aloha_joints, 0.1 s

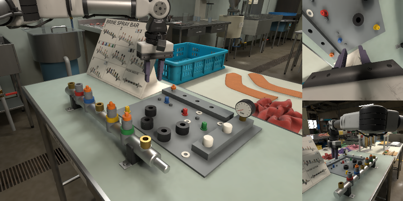R joints -53 95 91 93 88 90 78, 784 76 109, 1 6 -100, -88 47 2, 36. Torso joints 680. Base. Camera 262 -335 351, 70 56 -45, 63 -78 1
[-0.931, 1.657, 1.597, 1.631, 1.542, 1.570, 1.360, 0.33, 0.680, 0.000, 0.000, 0.000]

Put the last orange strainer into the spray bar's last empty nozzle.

[-0.782, 1.643, 1.629, 1.409, 1.567, 1.560, 1.242, 0.33, 0.680, 0.000, 0.000, 0.000]
